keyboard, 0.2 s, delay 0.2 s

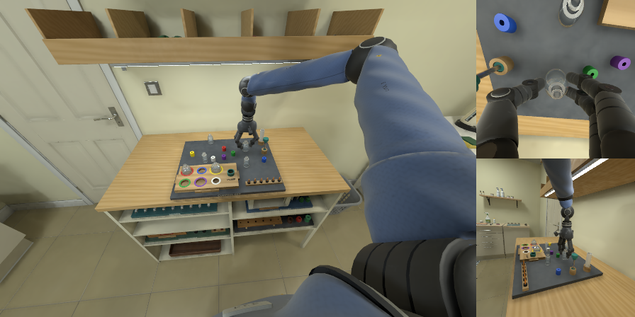R 46 589 796, -2 100 6, -99 -1 -14, 36, tips 0 -30 176, 15 28 178, -15 28 178. Base. Head -20 41. Camera 674, 0 66 75, 100 0 0

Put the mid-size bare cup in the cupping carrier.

> a32 r11 s33 k1 x15
